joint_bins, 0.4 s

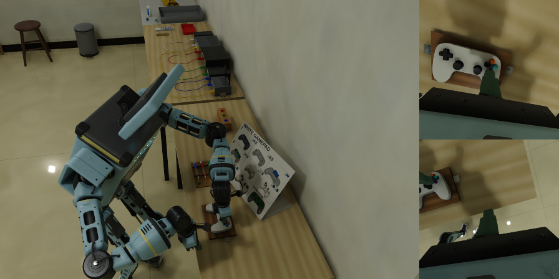R joints 86 51 -60 117 -115 85 29, 512 -215 124, 31 17 -93, 49 -87 0, 0. L joints 108 7 -94 75 -102 84 106, 546 -8 64, 8 3 -100, 59 -81 2, 0. Torso joints 407. Base. Camera 834 -958 1364, -28 72 -64, 93 38 2

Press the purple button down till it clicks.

128 128 128 128 128 128 128 0 122 128 131 118 135 125 117 0 128 128 128 128
